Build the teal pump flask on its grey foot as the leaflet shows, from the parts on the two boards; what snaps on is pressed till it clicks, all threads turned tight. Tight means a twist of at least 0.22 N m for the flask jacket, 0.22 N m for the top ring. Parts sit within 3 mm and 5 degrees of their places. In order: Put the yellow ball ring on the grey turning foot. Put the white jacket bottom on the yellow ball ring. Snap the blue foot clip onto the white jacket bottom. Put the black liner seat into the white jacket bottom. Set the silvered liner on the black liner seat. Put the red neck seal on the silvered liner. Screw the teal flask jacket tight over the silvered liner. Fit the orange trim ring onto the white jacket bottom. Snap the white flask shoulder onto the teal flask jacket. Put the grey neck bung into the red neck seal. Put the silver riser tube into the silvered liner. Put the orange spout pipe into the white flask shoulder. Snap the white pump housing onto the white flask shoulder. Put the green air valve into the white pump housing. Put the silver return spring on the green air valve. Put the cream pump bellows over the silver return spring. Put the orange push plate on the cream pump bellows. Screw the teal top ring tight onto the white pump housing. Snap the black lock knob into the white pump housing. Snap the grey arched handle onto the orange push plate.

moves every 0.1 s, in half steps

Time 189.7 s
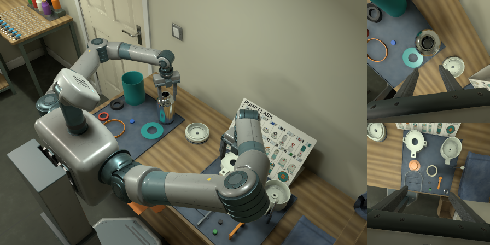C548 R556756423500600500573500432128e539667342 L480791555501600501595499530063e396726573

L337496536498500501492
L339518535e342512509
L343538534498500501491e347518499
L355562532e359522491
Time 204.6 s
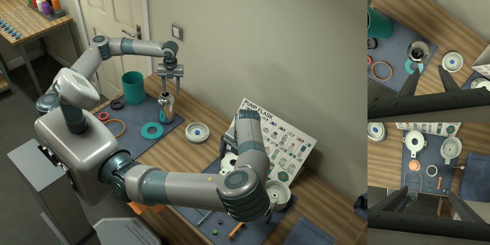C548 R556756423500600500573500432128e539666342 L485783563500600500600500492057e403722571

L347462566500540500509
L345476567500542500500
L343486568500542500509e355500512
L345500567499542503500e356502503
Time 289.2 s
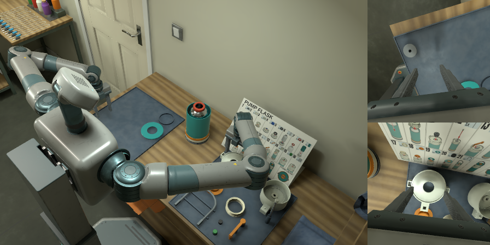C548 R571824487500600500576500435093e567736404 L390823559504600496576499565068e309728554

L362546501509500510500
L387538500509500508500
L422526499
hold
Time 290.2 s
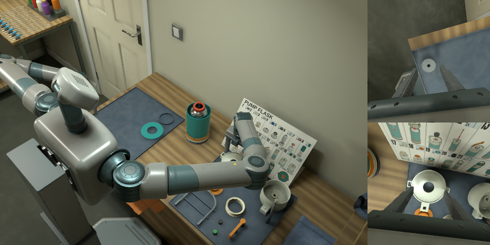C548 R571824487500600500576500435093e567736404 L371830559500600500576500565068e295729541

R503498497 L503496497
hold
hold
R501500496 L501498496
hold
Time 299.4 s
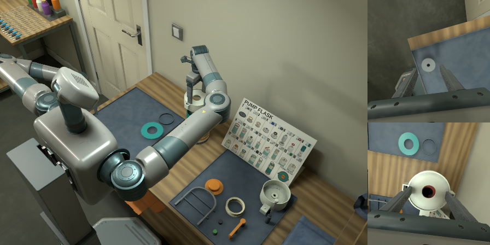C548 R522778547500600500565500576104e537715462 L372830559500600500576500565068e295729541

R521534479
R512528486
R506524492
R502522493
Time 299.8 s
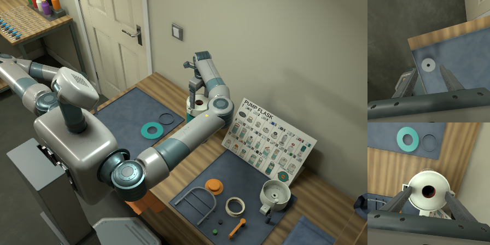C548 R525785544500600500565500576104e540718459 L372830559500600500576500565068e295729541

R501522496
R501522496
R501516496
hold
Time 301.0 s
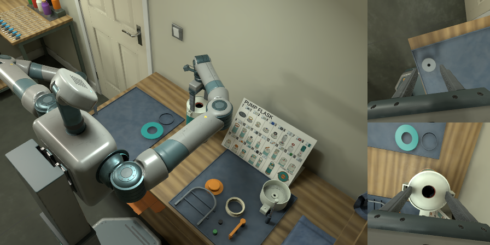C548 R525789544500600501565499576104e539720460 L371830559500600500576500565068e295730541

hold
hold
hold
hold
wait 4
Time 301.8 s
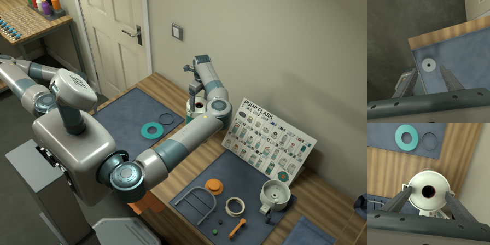C548 R525789544500600500565500576104e539721460 L371830559500600500576500565068e295730541

R501520496
R499502496
R499498496
R499496496500500500490
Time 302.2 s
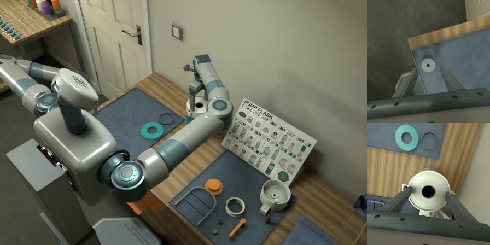C548 R525789544500600500565500576104e539720460 L372830559500600500576500565068e295730541

L499496496
R499494496
hold
R501492496
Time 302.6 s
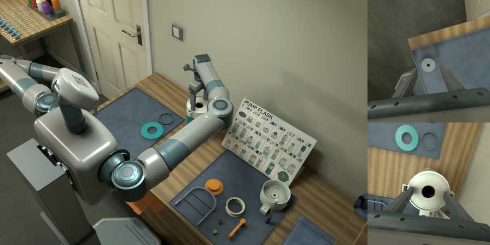C548 R525788544500600500565500576094e540720460 L372830559500600500576500565068e295730541

R501494496
R501490496
R499472496
R502450493
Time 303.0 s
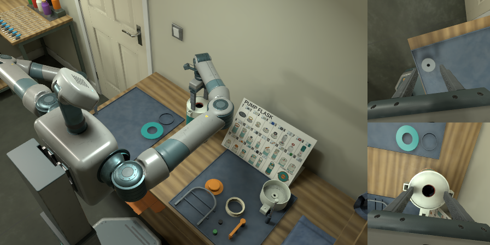C548 R525786544500600500565500576094e540719459 L372830559500600500576500565068e295730541

R513434475
R530432449e531460459
R552444411e559464421
R570460380e576478395
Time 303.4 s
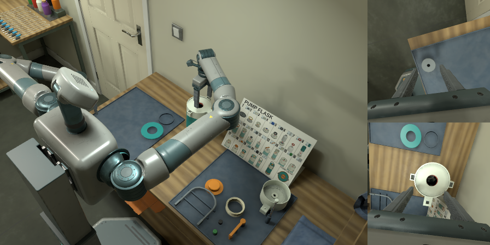C548 R531776535501600500565499576094e544713453 L371830559500600500576500565068e295729541

R582476359499502503500e582488374
R585488350499504503496
R587496347
R587502347498502501491
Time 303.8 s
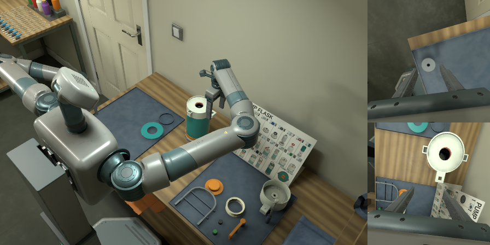C548 R545774512500600501566500575081e558712431 L372830559500600500576500565068e295729541

R587506347498502501500e552510352
R589510347498502501492e543512355
R589512347498502501500e533510351
R589514347498504501491
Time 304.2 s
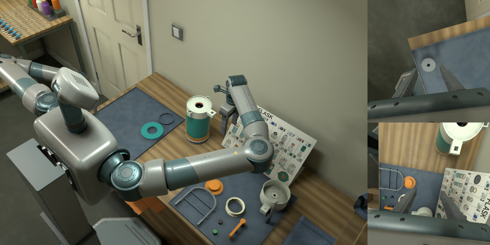C548 R559776488500600500567500575064e566714406 L372830559500600500576500565068e295729541

R587516347
R587516347500502500491 L499500498
R587518347500502500500 L499516498
R587518347498502501491e492514366 L497532499
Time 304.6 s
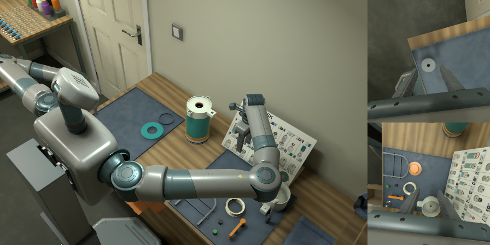C548 R573779464500600500568500574046e568717382 L372831559500600500576500565068e295729541

R587520349 L497546499500498500500
R587520349497502499490 L498552501
R587522349499504498500 L498552501
R585524350 L500548500
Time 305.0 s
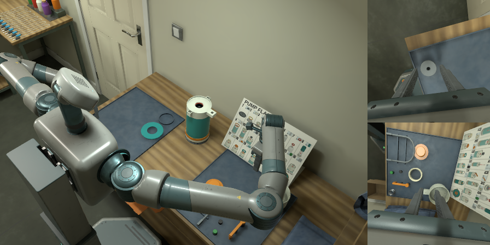C548 R586782443500600500569500573036e565720360 L371838559500600500576500565068e298730544

R583522351 L499534498
R581522356500502500500e469510413 L497518499500500500460
R572520375 L499506498500500500460
R556516399 L499500498500500500460
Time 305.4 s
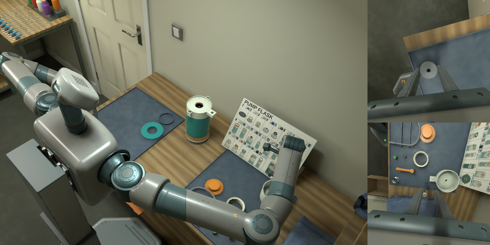C548 R601786418499600500570500572036e560722345 L371843559500600500576500565052e300730546

R534510435497502499500 L499500498500500500490
L497500499500500500490
R505500488 L498500501500500500490
hold
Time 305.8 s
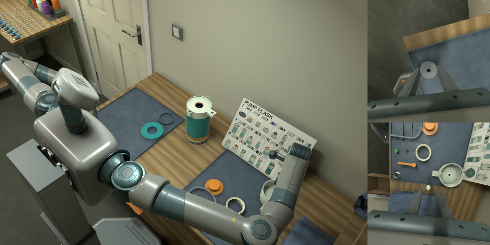C548 R604787412500600499570501571036e558723341 L372843559500600500576500565052e300730546

R499498498
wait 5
R496498501
hold
hold
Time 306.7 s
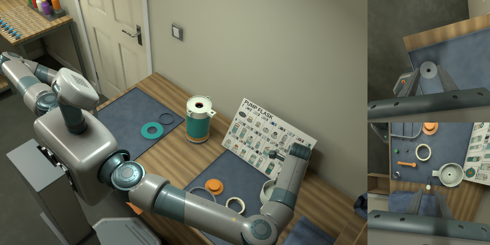C548 R604787412500600499570501571036e558723341 L372843559500600500576500565052e300730546

hold
hold
L499476498
L506452498
L530420497
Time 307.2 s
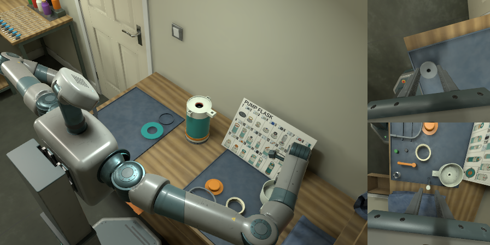C548 R604787412500600499570501571036e559723341 L372840559500600500576500565052e299730545

L558398492
L589390491
L612390490
L629398489e601478582
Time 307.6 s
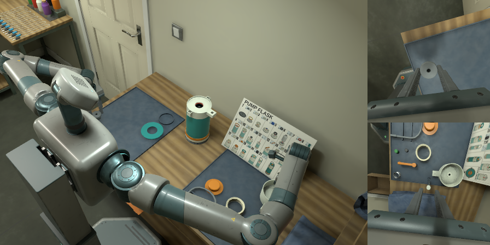C548 R604787412500600499570501571036e558723341 L384823558500600500576500566052e304729550

L637404489e622472588
L641410488e635464584
L643416487e641460578
L645420487e647456569
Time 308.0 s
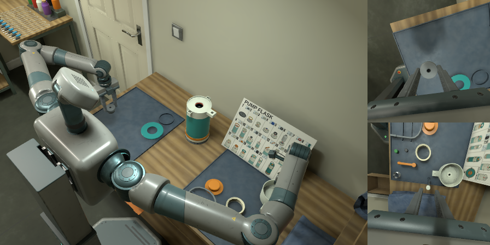C548 R604787412500600499570501571036e558723341 L407809557499600500576501566052e324724563

L647422488e652454559
L649426487e658450549
L651428487
L653430486
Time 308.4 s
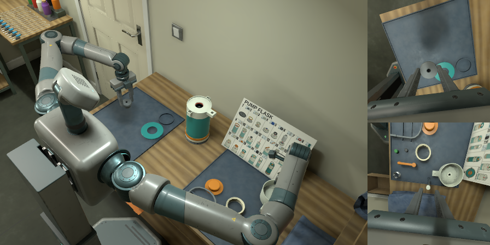C548 R604787412500600499570501571036e558723341 L428798555499600500576501565052e349716572

L653434486
L653438488
L655440487
L657442487e655462487
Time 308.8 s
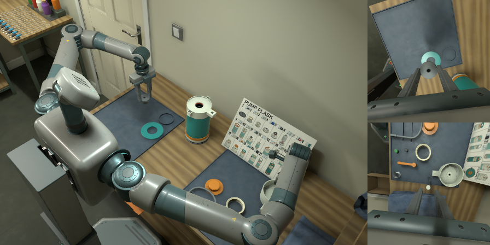C548 R604787412500600499570501571036e558723341 L453788554499600500576501565052e375709574

L657444487
L657446487
L657450487501502497500
L660456488
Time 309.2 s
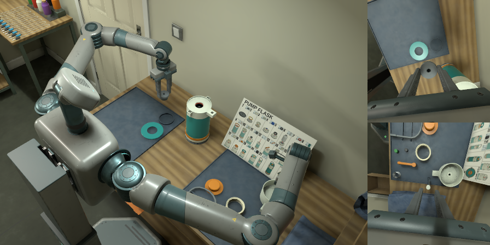C548 R604787412500600499570501571036e558723341 L482778552499600499576501565052e400704570

L658462489
L658472489e653498434
L650484489e649504427
L623506491e620512434
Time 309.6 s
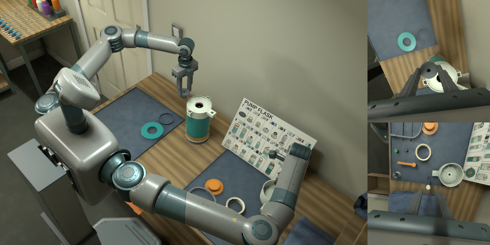C548 R604787412500600499570501571036e558723340 L509773550499600499576501565052e424703561

L590524493e593526448
L550526499e553522469
L521516502e531518484
hold
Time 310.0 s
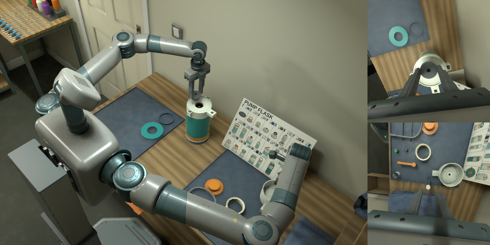C548 R604787412500600499570501571036e558723340 L521776549500600500576500565052e435706554

hold
hold
hold
hold
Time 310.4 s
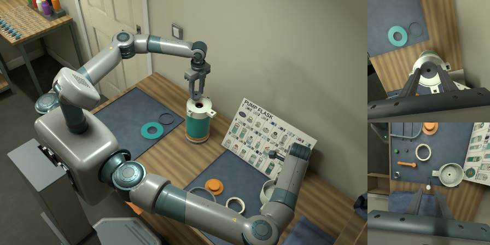C548 R604787412500600499570501571036e558722340 L521777549500600500576500565052e435706554

L494498500
L492498502
L492498502
hold
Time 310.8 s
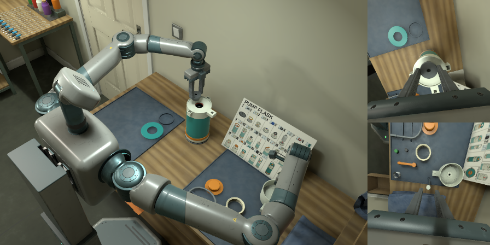C548 R604787412500600499570501571036e558722340 L521777549500600500576500565052e435706555

hold
L496498499
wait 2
L507504487
L518512476
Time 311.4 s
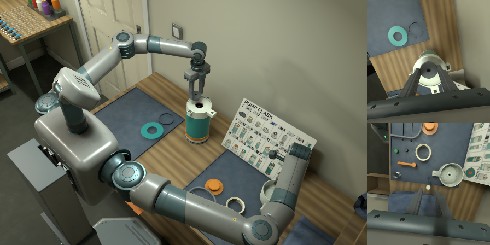C548 R604787412500600499570501571036e558722340 L521777549500600500576500565052e435706555

L524518470
L523520472
L515520481
L505520490
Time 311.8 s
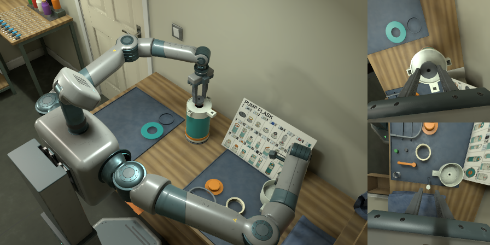C548 R604787412500600499570501571036e558722340 L525781544500600500576500565052e439708552

L499520496
L497522497
L497524499
L497524499
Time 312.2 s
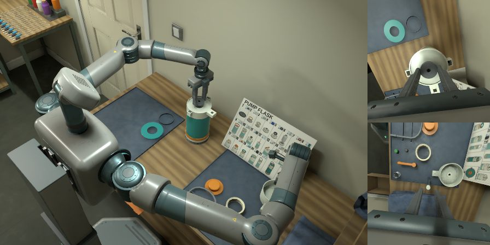C548 R604787412500600499570501571036e558722340 L525784544500600500576500565052e440711552

L496520499
hold
hold
hold
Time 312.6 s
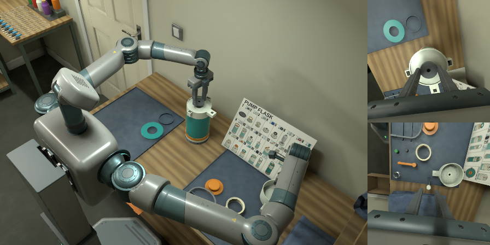C548 R604787412500600499570501571036e558722341 L525784544500600501576499565052e440711552

L496526501
L496532501
L496538501
L496540501e505516496
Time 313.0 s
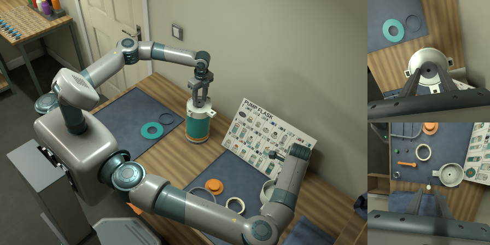C548 R604787412500600499570501571036e558722341 L525786544501600500576499565052e440712552

L494540502e505516496
L494538502
L494534502
hold
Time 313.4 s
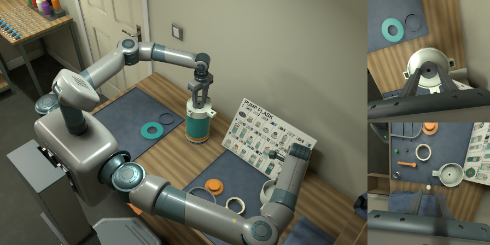C548 R604787412500600499570501571036e558723341 L525788544500600500576500565052e440713552

hold
hold
L496512501
L496498499500500500500
L496496499
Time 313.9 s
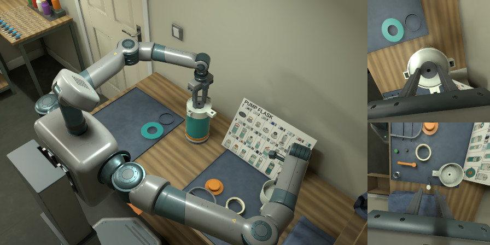C548 R604787412500600499570501571036e558723341 L525788544500600500576500565052e440713552

L496496499500500500512
hold
hold
hold
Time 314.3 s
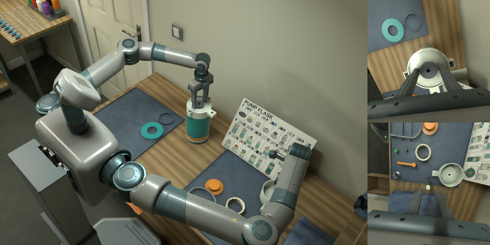C548 R604787412500600499570501571036e558723341 L525788544500600500576500565064e440712552

L496494499
L496476499
L492454502
L477434507
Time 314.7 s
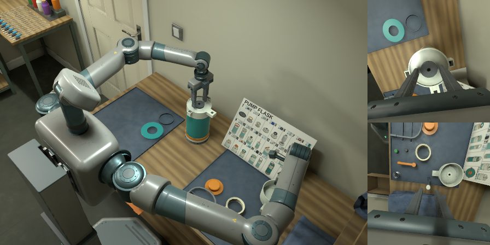C548 R604787412500600499570501571036e558723340 L525785544500600500576500565064e439711552

L452428515500502500500
L415440529500504500500e428462543
L381458543500506500500e398472561
L357480551500508500500e371480569
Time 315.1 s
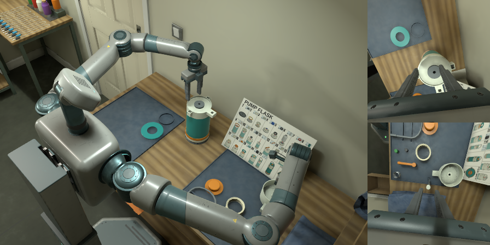C548 R604787412500600499570501571036e558723340 L517776547500600500577499564064e429704558

L345496554498510501500
L341506556498510501500
R497500499 L341514556498510501500
R497514499502500499500 L341520554499508503500e352514544
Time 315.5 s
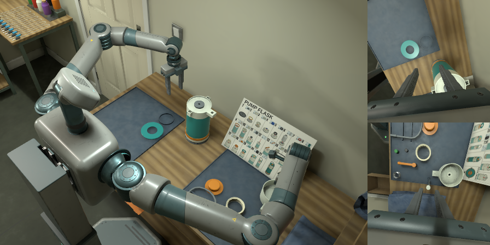C548 R604787412500600499570501571036e558723340 L490776557501600500581499559064e404704569

R496530499 L341524554499508503500
R494544500 L341526554501508502500
R494550500 L343528555501510502500
R496550499 L343530555501510502500
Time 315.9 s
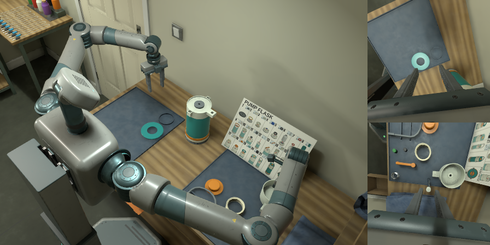C548 R604793412500600500570500571036e558724340 L465780565501600500583499555064e379707574

R496546499 L343532555499508503500e353528499
R496532499 L346534552499508503500e355526491
R496516501502500499464 L352534550498508501500
L373530542500508500500
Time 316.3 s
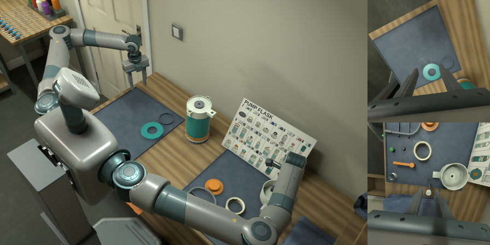C548 R604799412500600500570500571036e558726340 L443785573500600500586500552064e355712573

R497500499 L397524534
L435514520501504502500
L468508510
hold
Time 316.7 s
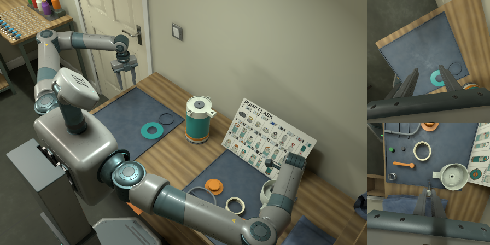C548 R603800412500600501570500571014e558726340 L427788579501600500587500549064e343715570

hold
hold
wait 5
L499498498
hold
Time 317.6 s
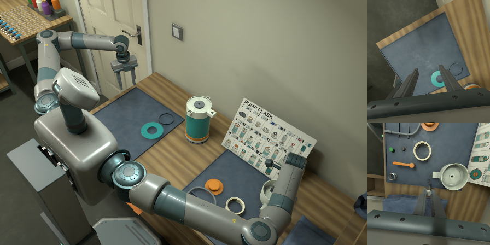C548 R603800412500600501570500571014e558726340 L427789579500600500587500549064e343715570

hold
R498474501
R498444501
R498404501
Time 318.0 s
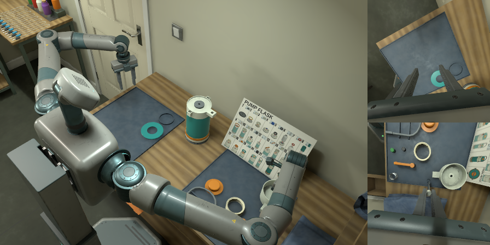C548 R604795412500600501570500571014e558725340 L428789579500600500587500549064e343715570

R495372504e504464511
R483356520
R469354543
R454366573
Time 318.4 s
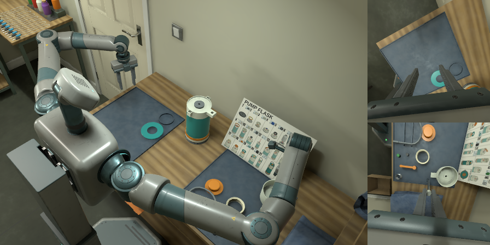C548 R601773416500600501570499571014e559720341 L427789579500600500587500549064e343715570

R440382596498500501500
R429398614
R421408623
R416420629e525454607
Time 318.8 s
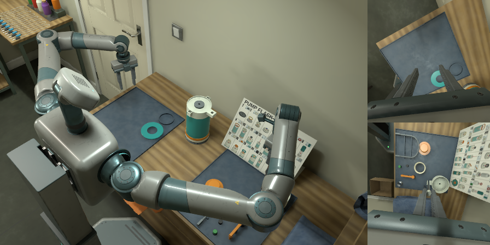C548 R590757435500600500570500571014e563713355 L427789579500600500587500549064e343715570

R416426633e520446619 L497498499
R414434634
R413438638e507442623
R413444638e498432628
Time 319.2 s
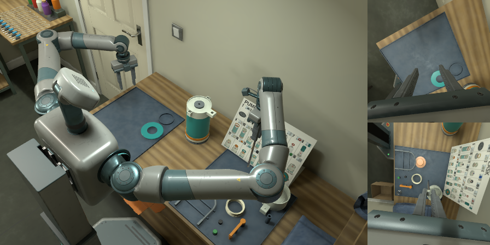C548 R577746457500600500570500571014e566705373 L427789579500600500587500548064e343715570

R414448640e491434633
R411450639e484442637
R412454641e478452645
R412458641e470458647
